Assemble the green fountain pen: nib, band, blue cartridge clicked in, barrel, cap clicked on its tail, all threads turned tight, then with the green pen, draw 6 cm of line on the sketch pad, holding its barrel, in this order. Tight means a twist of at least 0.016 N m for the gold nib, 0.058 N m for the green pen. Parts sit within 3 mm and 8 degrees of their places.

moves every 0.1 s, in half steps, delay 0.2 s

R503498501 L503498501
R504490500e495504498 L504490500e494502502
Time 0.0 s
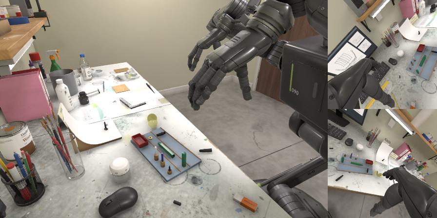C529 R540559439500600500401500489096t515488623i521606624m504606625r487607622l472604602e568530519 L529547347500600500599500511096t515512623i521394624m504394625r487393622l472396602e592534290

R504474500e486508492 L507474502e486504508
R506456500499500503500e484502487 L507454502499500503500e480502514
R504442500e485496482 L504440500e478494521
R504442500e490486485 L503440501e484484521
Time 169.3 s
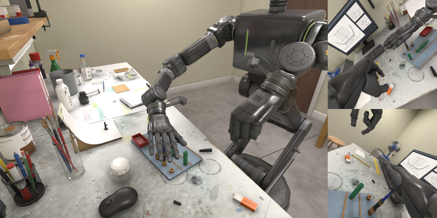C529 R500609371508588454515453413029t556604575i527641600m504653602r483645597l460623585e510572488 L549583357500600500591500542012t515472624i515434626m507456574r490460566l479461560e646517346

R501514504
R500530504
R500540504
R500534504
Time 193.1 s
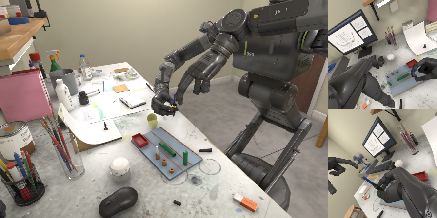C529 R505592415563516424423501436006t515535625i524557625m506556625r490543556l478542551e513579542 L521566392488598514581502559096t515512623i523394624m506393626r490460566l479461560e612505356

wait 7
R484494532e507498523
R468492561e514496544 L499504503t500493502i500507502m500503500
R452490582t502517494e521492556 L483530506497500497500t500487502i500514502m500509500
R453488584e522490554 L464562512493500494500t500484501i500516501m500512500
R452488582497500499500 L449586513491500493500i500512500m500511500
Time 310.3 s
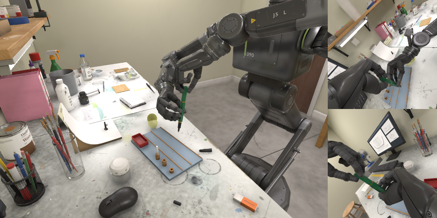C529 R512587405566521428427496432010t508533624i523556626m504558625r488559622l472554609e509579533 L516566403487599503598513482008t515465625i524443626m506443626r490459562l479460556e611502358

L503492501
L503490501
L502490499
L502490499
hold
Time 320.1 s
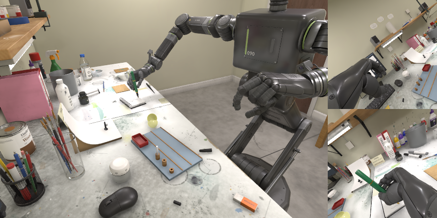C529 R457602506500540409400502501011t509532624i522558626m504558625r487558621l472554609e531536584 L548561358436577500577564499026t515474624i524433626m507432626r490459566l479461560e674531350

R492498512
R490498512
R490500512
R492500512
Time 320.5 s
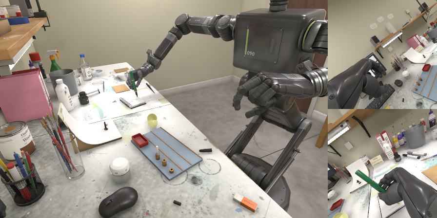C529 R455602508499541409400502501011t509532624i522558626m504558625r487558621l472554609e531536584 L548561358436577500577564499026t515474624i524433626m507432626r490459566l479461560e674531350

R492500512
R492500512
R490500512
R491500510
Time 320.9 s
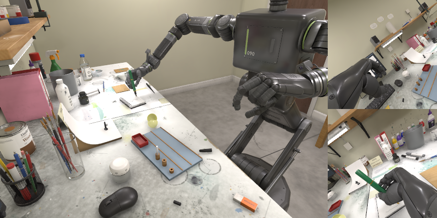C529 R454602510499540409400502501011t509532624i522557626m504558625r487558621l472554609e531536584 L548561358436577500577564499026t515474624i524433626m507432626r490459566l479461560e674531350

R494498507
hold
R500490500
R500482500
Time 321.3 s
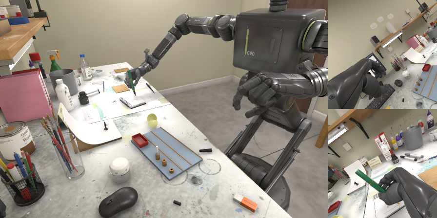C529 R452602512500540409400502501011t509532624i522558626m504558625r487558621l472554609e530537584 L548561358436577500577564499026t515474624i524433626m507432626r490459566l479461560e674531350

R499472498
R499464498
R501458497
R500456500
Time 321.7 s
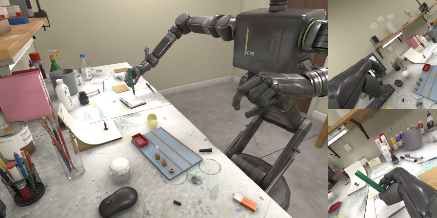C529 R452599513499541409400502501010t508533624i522557626m504559625r487559622l472554609e531535585 L547561358436577500577564499026t515474624i524433626m507432626r490459566l479461560e674531350

R500468500
hold
hold
hold
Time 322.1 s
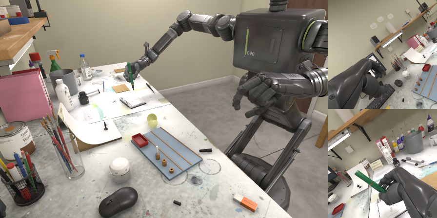C529 R452592513499541409400501501010t508533624i522557626m504559625r487559622l472554609e534532586 L548561358436577500577564499026t515474624i524433626m507432626r490459566l479461560e674531350

hold
R501498497
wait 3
R499500496519492506500
R500504494538482511500
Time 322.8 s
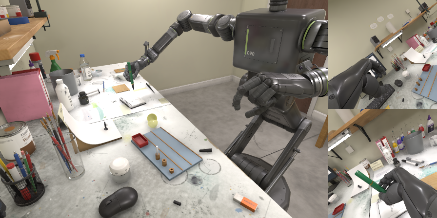C529 R452592513500540409400502501010t508533624i522557626m504559625r487559622l472554609e534532586 L547561358436577500577564499026t515474624i524433626m507432626r490459566l479461560e674531350

R497504493551478515500
R497506493551478517500
R496506491549478518500
R498506490551476517500
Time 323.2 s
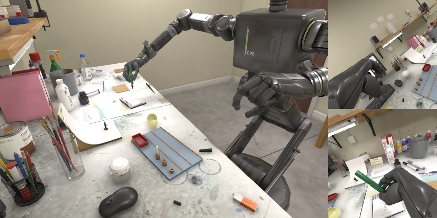C529 R452594512505561421401495490010t508533624i522557625m504559625r487559622l472554609e533530586 L547561358436577500577564499026t515474624i524433626m507432626r490459566l479461560e674531350

R498506490549478516500
R499506492546480515500
R499506492546480515500
R500506489549478516500
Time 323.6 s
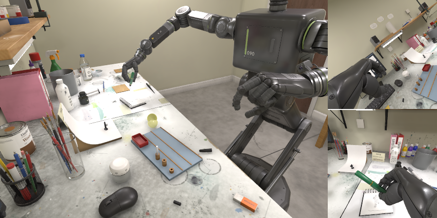C529 R452596512507583445404490473010t508533624i522557625m504559625r487559622l472554609e530526583 L547561358436577500577564499026t515474624i524433626m507432626r490459566l479461560e674531350

R501508485551476517500
R503512484551476515500
R503512484551476515500
R502512489551478515500
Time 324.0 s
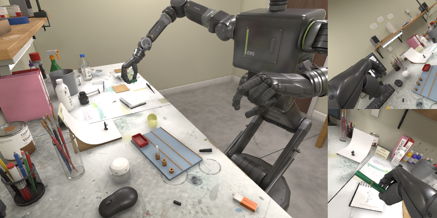C529 R451599511503597475410492457010t508533624i522557625m504559625r487559622l472554609e523510572 L547561358436577500577564499026t515474624i524433626m507432626r490459566l479461560e674531350

R503520490542482514500m501496499e465444379
R502534493529488508500
R501548497517492504500
R498554501
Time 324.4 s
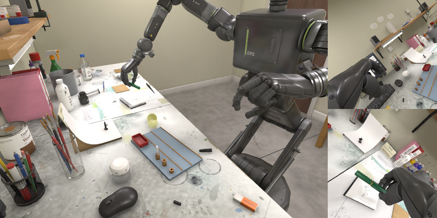C529 R451602509495600504417498444010t508533624i522557625m504559625r487559622l472554609e515494548 L547561358436577500577564499026t515474624i524433626m507432626r490459566l479461560e674531350

R499558503
R501556502e478548510 L501498502
R501538502
hold
